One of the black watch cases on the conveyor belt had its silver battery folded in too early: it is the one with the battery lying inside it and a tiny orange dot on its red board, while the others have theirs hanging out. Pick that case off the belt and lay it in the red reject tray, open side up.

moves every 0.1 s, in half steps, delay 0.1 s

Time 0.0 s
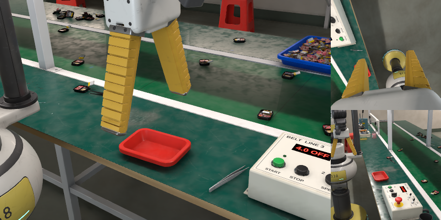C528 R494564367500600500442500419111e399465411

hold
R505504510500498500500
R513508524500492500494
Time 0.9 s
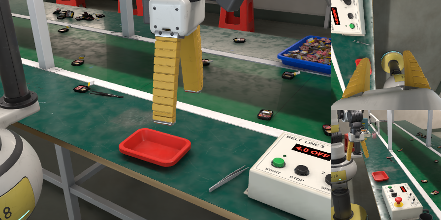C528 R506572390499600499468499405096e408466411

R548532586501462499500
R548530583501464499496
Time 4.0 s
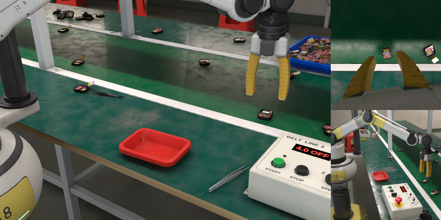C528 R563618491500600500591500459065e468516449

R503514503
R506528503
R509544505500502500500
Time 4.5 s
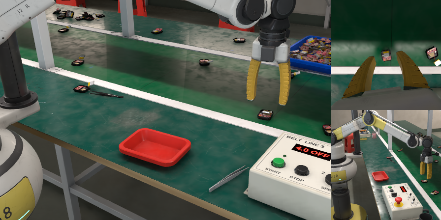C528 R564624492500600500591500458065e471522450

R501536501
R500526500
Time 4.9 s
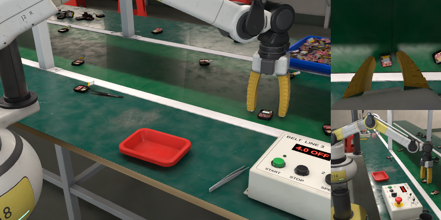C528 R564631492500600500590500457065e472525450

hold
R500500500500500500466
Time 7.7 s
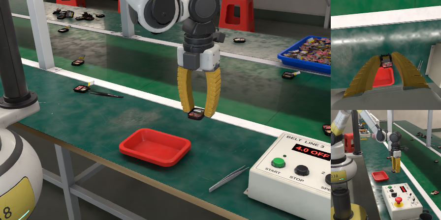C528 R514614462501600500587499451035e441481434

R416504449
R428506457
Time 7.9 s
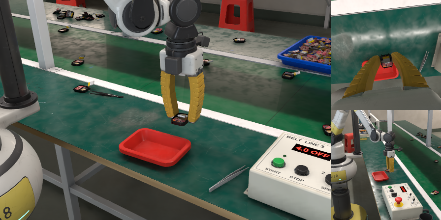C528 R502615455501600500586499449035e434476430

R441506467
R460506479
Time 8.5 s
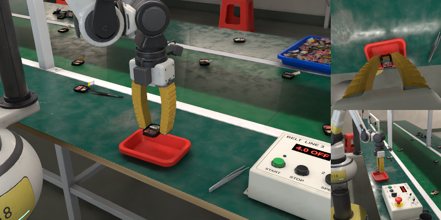C528 R490616448500600500586500449035e430474427

R500500500
hold
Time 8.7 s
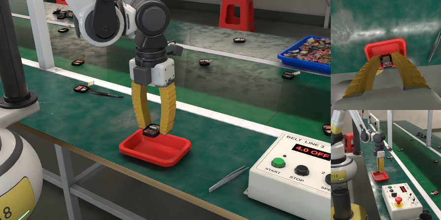C528 R490616448500600500586500449035e430474427

hold
R501514501
R503528503
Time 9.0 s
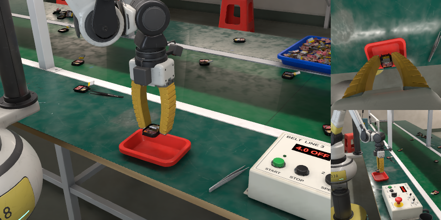C528 R490616448500600500586500449035e430474427

R504542504
R503546503
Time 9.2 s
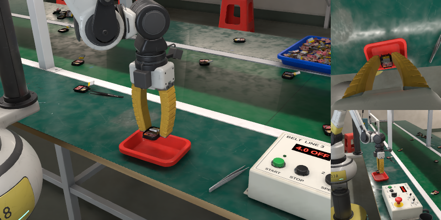C528 R491620449500600500586500449035e435477429

R501544501
R500534500
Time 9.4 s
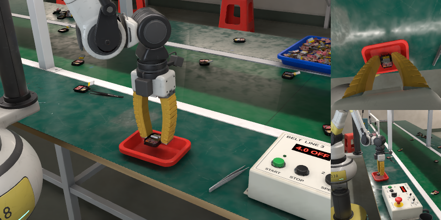C528 R491625449500600500586500449035e440480431

R500524500
R500514500
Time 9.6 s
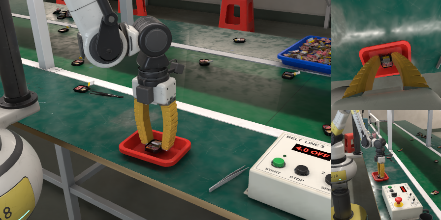C528 R491628449500600500586500449035e442482432

hold
R500502500
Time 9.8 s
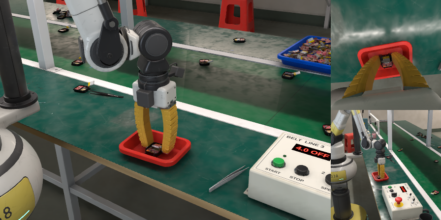C528 R491630449500600500586500449035e443482432

hold
hold
R500500500500500500516
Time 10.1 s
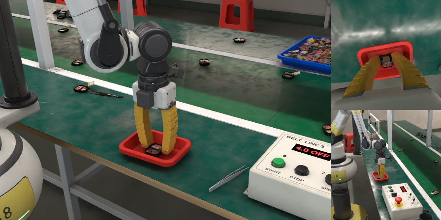C528 R491630449500600500586500449035e443482432

hold
hold
hold
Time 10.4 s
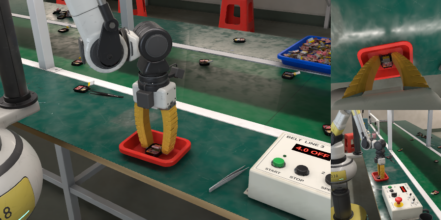C528 R491630449500600500586500449035e443482432

hold
hold
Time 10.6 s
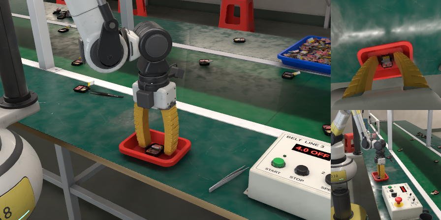C528 R491630449500600500586500449051e443482432

R500498500
R500490500
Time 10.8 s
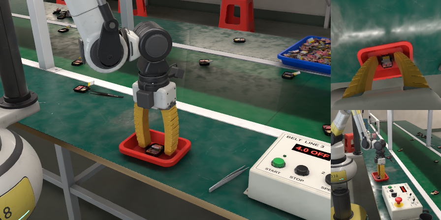C528 R491630449500600500586500449051e443482432

R500480500
R500462500
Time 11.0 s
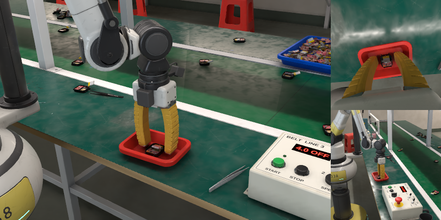C528 R491628449500600500586500449051e441481432

R500444500500500500509
R499424499
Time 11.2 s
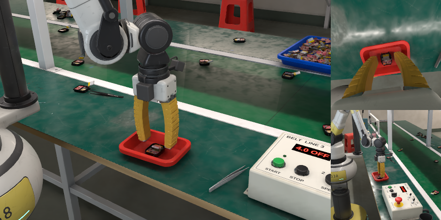C528 R491622449500600500586500449051e436477430

R499412499500500500520
R500414500
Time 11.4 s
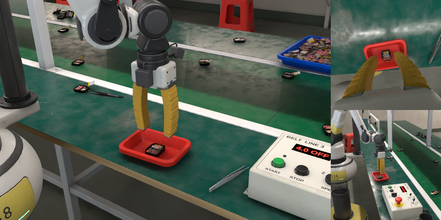C528 R491613449500600500586500449053e427473427

R500424500501500499522
R500444500
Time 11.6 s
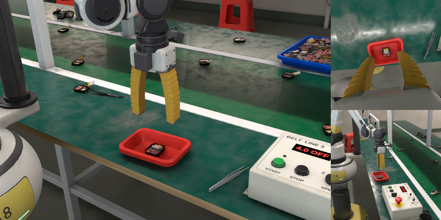C528 R491604449500600500586500449076e419470424

R500466500
R501484501
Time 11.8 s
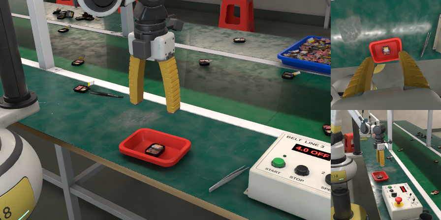C528 R491600449500600500586500449076e416468423

hold
hold
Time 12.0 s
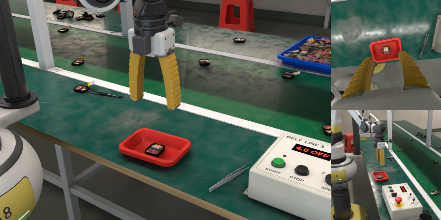C528 R491600449500600500586500449076e415468422

R500500500
hold
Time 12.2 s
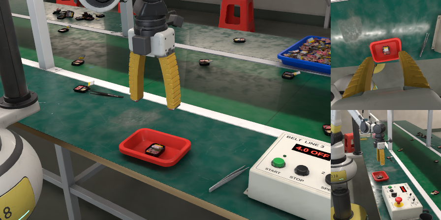C528 R491600449500600500586500449076e415468422

hold
hold
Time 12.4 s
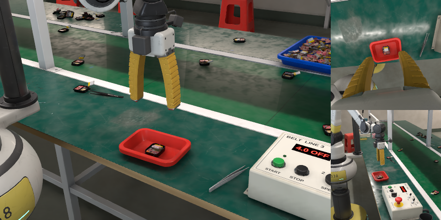C528 R491600449500600500586500449076e415468422

hold
hold
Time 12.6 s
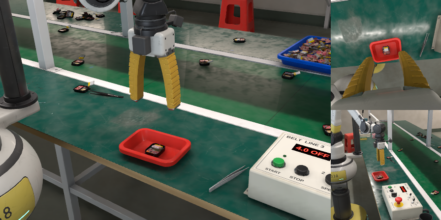C528 R491600449500600500586500449076e415468422

hold
hold
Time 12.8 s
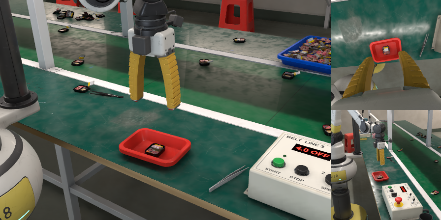C528 R491600449500600500586500449076e415468422

done
